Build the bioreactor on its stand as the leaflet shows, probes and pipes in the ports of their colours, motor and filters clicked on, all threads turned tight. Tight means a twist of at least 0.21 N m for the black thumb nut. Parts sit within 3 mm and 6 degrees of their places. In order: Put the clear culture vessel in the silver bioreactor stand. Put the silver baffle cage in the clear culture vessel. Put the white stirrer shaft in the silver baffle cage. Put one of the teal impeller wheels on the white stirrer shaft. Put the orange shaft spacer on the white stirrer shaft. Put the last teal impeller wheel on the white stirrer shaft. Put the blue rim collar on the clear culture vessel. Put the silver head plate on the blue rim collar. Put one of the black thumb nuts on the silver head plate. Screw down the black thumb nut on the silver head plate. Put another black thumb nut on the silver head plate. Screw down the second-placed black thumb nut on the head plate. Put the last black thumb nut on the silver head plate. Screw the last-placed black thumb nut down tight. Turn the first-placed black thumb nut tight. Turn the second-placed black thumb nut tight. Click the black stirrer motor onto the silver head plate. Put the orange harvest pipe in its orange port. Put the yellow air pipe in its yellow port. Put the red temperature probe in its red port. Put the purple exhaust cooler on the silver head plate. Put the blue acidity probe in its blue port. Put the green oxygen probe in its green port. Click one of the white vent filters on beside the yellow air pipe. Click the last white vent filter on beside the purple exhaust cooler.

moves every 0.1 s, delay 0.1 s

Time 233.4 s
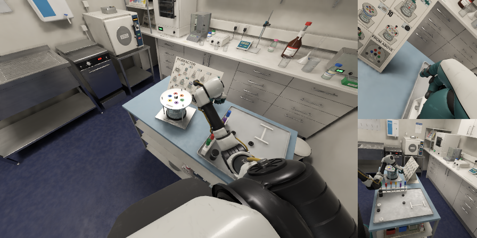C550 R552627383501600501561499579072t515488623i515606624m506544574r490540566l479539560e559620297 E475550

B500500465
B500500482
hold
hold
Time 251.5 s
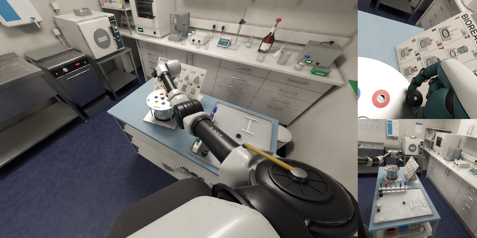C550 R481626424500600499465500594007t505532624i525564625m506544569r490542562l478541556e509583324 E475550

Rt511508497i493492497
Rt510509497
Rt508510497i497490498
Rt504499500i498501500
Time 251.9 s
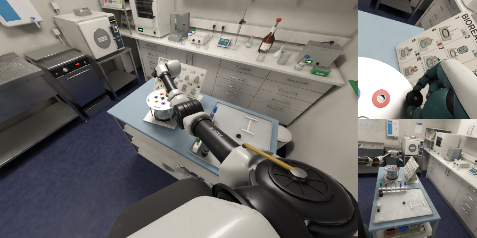C550 R481626424500600499465500594011t514529624i516567625m506544569r490542562l478541556e509583324 E475550

Rt502496500i498504500
Rt500496500i499504500
Rt495497500i505502500
Rt488501500i512499500
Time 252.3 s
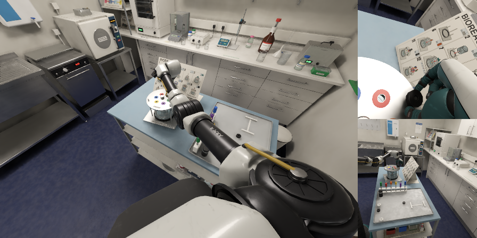C550 R481626424500600499465500594017t516526624i515571625m506544569r490542562l478541556e509583324 E475550

Rt484506500i516494500
Rt486508500i513492500
Rt494509499i505492499
Rt503510499i497491498
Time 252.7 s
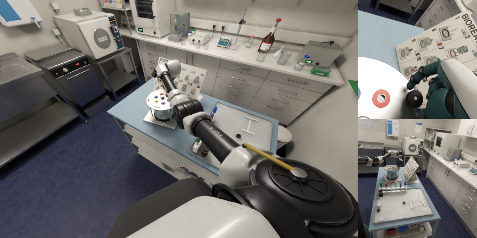C550 R481626424500600499465501594009t498531624i532565626m506544569r490542562l478541556e509583324 E475550

Rt508511499i494490498
Rt509506500
Ri495493498
Rt509505499i495494498
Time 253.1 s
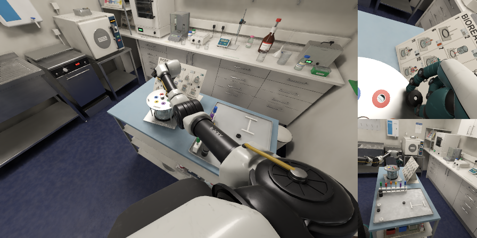C550 R481626424500600499465500594002t501536624i530561625m506544569r490542562l478541556e509583324 E475550

Rt510505498i494494497
Rt511505498i493494497
Rt512506498i492494497
Rt512507498i492493498
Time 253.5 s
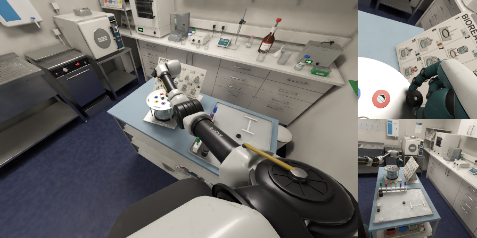C550 R481626424500600499465500594008t505532624i524565625m506544569r490542562l478541556e509583324 E475550

Rt512509497i494492497
Rt510510497i496490498
Rt505500500i497500500
Rt503497500i498502500
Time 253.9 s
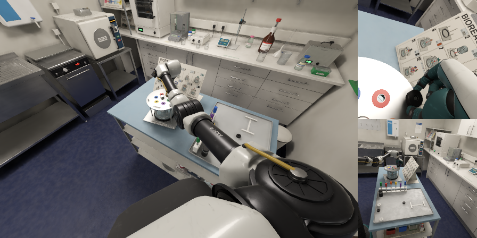C550 R481626424500600499465500594012t515529624i515568626m506544569r490542562l478541556e509583324 E475550

Rt502496499i499504499
Rt498497499i503503499
Rt490500500i509500500
Rt484504500i515496500
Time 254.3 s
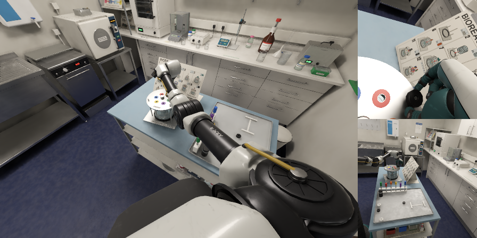C550 R481626424500600499465501594018t515525624i516572625m506544569r490542562l478541556e509583324 E475550

Rt484508500i515492500
Rt491509500i508492500
Rt500510500i500491499
Rt507510499i495490498
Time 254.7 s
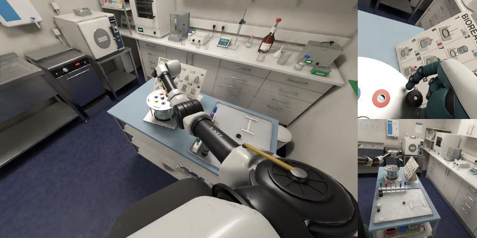C550 R481626424500600499465501594006t498533624i532563625m506544569r490542562l478541556e509583324 E475550

Rt509510499i494490498
Rt509506499i495493498
Ri494493498
Rt510505499i494494497
Rt511505498i493494497
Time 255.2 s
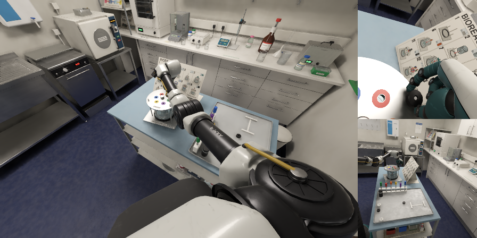C550 R481626424500600499465500594003t501535624i529562626m506544569r490542562l478541556e509583324 E475550

Rt512506498i492493497
Rt513507498i492493498
Rt512509497i493491497
R500498497t511510497i495490497
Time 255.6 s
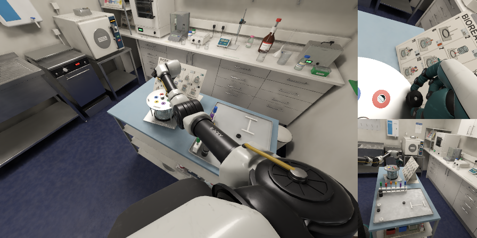C550 R481626424500600499465500594011t507529624i521567626m506544569r490542562l478541556e509583324 E475550

Rt508511497
Rt503499500i499501500
Rt501496500i499504500
Rt499496500i500503500
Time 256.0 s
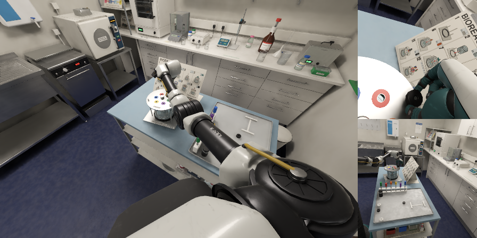C550 R481626424500600500465500594013t516529624i515569625m506544569r490542562l478541556e509583324 E475550

Rt493498500i506501500
Rt486502500i513497500
Rt483507500i516493500
Rt488509499i511492499
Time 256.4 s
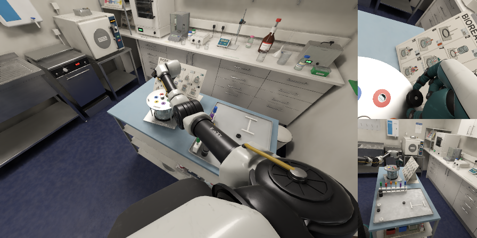C550 R481626424500600499465500594017t509525624i521571626m506544569r490542562l478541556e509583324 E475550

Rt497509499i504492499
Rt505510499i497491498
Rt508510499i494490498
Rt509506500i495493498
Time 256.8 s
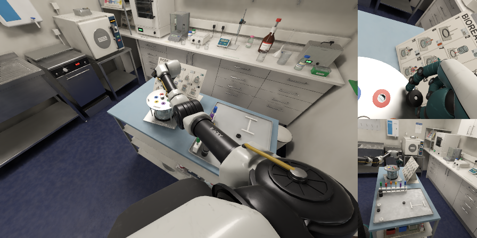C550 R481626424500600499465501594002t500536624i531561625m506544569r490542562l478541556e509583324 E475550

Ri495494498
Rt510505499i495494498
Rt510505499i494494498
Rt511505498i493494497
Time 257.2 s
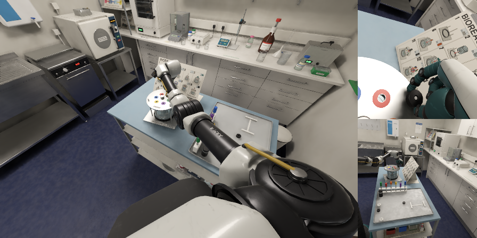C550 R481626424500600499465500594004t502535624i528562625m506544569r490542562l478541556e509583324 E475550

Rt511506497i492494497
Rt512507497i493493497
Rt511509497i494491497
R500498498
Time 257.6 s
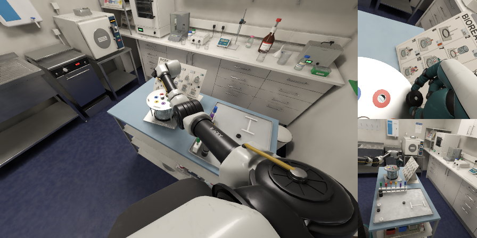C550 R481626424500600499465500594010t510530624i520567625m506544569r490542562l478541556e509583324 E475550

Rt504499500i497500500
Rt502496500i498503500
Rt501496500i499504500
Rt496497500i503503500
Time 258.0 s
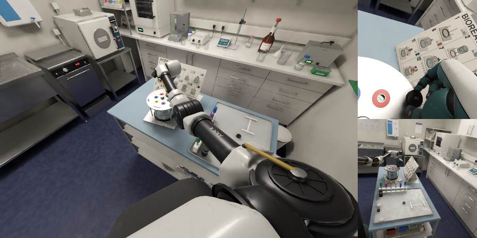C550 R481626424500600499465500594014t516528624i515569625m506544569r490542562l478541556e509583324 E475550

Rt489500500i511500500
Rt484505500i516495500
Rt485508500i514492500
Rt493509500i507492500
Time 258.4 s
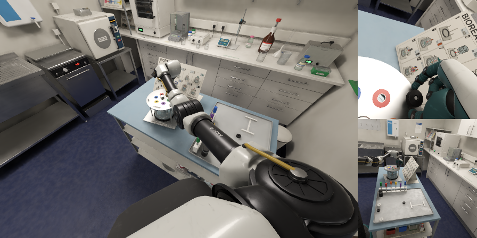C550 R481626424500600499465501594016t506526624i525570625m506544569r490542562l478541556e509583324 E475550

Rt502510499i499491499
Rt507511499i494490498
Rt509507500i494492498
Rt508505500
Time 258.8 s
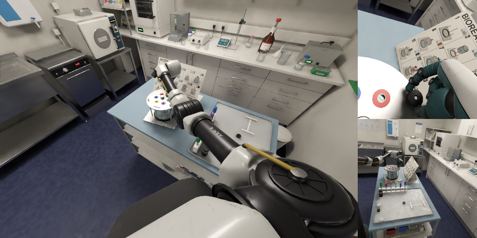C550 R481626424500600499465501594002t500536624i531561625m506544569r490542562l478541556e509583324 E475550

Rt509505499i495494498
Rt510505498i494494497
Rt511505498i493494497
Rt512506498i493494497
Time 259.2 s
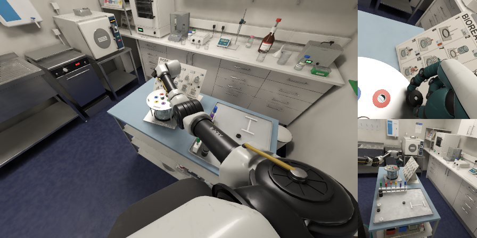C550 R481626424500600499465500594005t502534624i527563625m506544569r490542562l478541556e509583324 E475550

Rt512507498i493493498
Rt512509497i493492497
Rt510510497
Rt505500500i496500500
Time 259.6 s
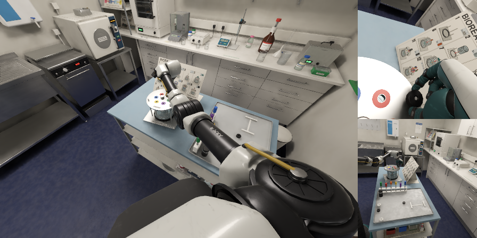C550 R481626424500600499465500594012t511529624i518567625m506544569r490542562l478541556e509583324 E475550

Rt503498500i498502500
Rt502496500i499504500
Rt499497499i501503499
Rt492499500i508501500
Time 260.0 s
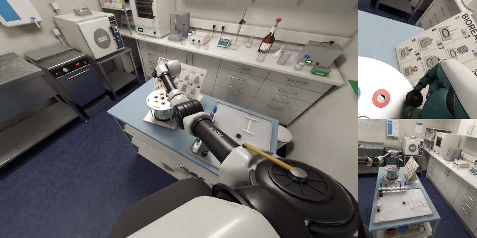C550 R481626424500600499465500594016t516527624i514570625m506544569r490542562l478541556e509583324 E475550

Rt485503500i514496500
Rt484508500i516492500
Rt490509500i510491500
Rt499509499i502492499
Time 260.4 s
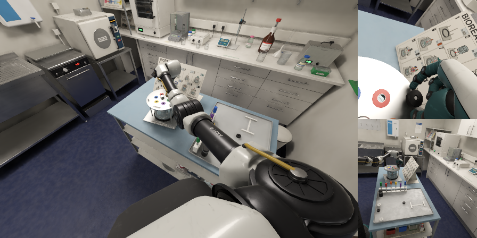C550 R481626424500600499465501594013t502528624i529568625m506544569r490542562l478541556e509583324 E475550

Rt506510499i495490498
Rt508510499i493490498
Rt508506500i494492498
Rt509506500i495493498
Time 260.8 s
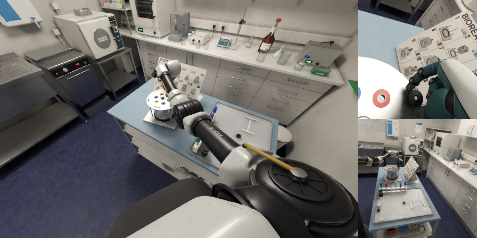C550 R481626424500600499465500594003t500535624i530561625m506544569r490542562l478541556e509583324 E475550

Rt510506499i495494497
Rt511505498i493494497
Rt512506498i492494497
Rt513507497i492493497
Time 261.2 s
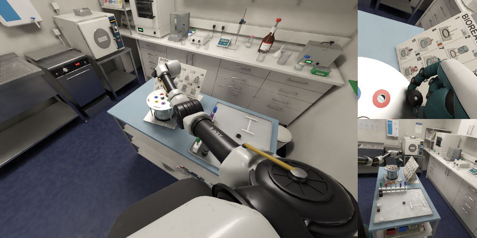C550 R481626424500600499465500594006t503533624i527564625m506544569r490542562l478541556e509583324 E475550

Rt512509497i493491497
Rt511510497i495490497
Rt508511497i497489498
Rt503499500i498500500
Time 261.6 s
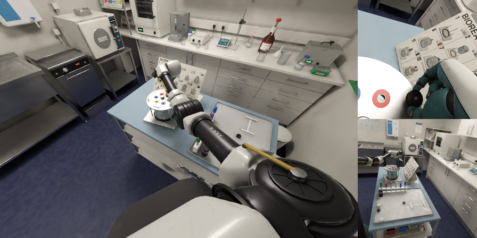C550 R481627424500600499465500594012t514529624i516568625m506544569r490542562l478541556e509583324 E475550

Rt501496500i499503500
Ri500503500
Rt495498500i505502500
Rt488501500i512499500
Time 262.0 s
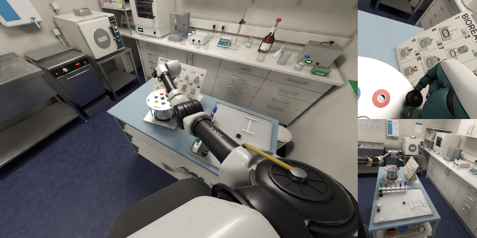C550 R481626424500600499465500594017t517526624i514571625m506544569r490542562l478541556e509583324 E475550

Rt483506500i516494500
Rt485508499i513492499
Rt494509499i505492499
Rt503510499i497491498
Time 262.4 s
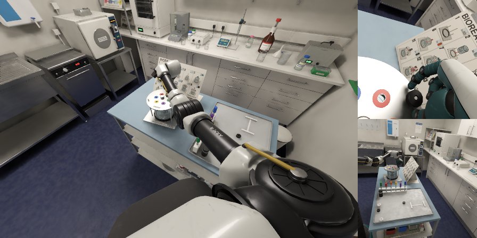C550 R481626424500600499465501594010t499530624i531566625m506544569r490542562l478541556e509583324 E475550

Rt509511499i494490498
Rt509506500
Rt509505500i496494499
Rt509505499i494494498
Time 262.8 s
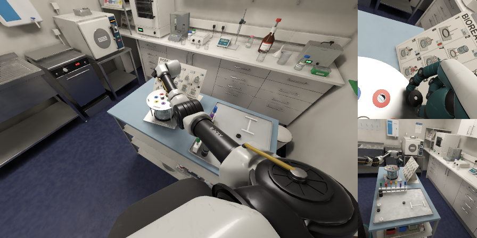C550 R481626424500600499465500594001t500536624i530561625m506544569r490542562l478541556e509583324 E475550

Rt510505499i493494498
Rt511505498i493494497
Rt512506498i493494497
Rt512507497i493493497
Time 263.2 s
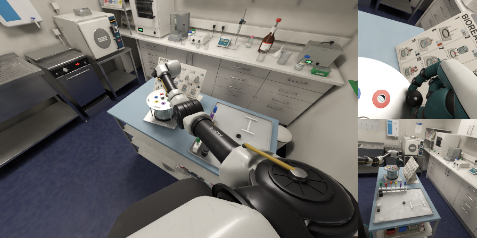C550 R481626424500600500465500594007t505532624i525564626m506544569r490542562l478541556e509583324 E475550

Rt511509497i494492497
Rt509510497i496491498
Rt504500500i497500500
Rt502497500i498503500
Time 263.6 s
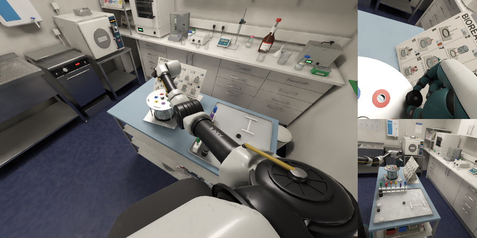C550 R481626424500600499465500594011t514529624i516567625m506544569r490542562l478541556e509583324 E475550

Rt502495500i499504500
Rt498496500i502503500
Rt490499500i509500500
R500498498t484505500i515496500
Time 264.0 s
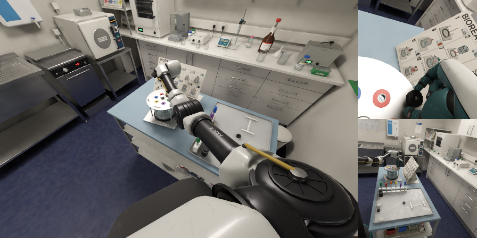C550 R481626424500600499465501594018t516525624i515571625m506544569r490542562l478541556e509583324 E475550

Rt484508500i515492500
Rt491509499i508492499
Rt500510499i500491499
Rt507511499i495490498
